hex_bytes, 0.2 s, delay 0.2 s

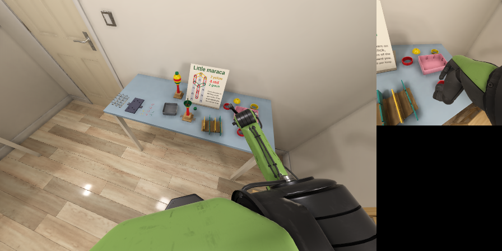R 285 584 434, -16 95 28, 87 0 49, 7, tips 18 31 106, 18 63 108, 7 43 74, -10 40 66. Base. Head -12 55. Camera 713, 0 82 57, 100 0 0

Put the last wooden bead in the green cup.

6D19168347837C19ACEDB800800800800800800800800800800800800800800800800800
